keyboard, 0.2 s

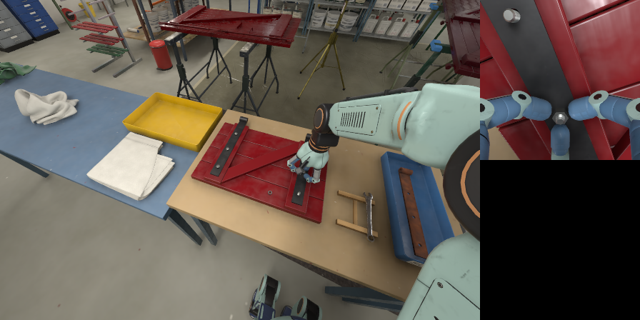R 231 537 327, 0 100 -1, -30 1 95, 19, tips 0 -18 133, 16 9 133, -15 9 132. Base. Camera 582, 0 81 58, 100 0 0

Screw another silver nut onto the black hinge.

> q26
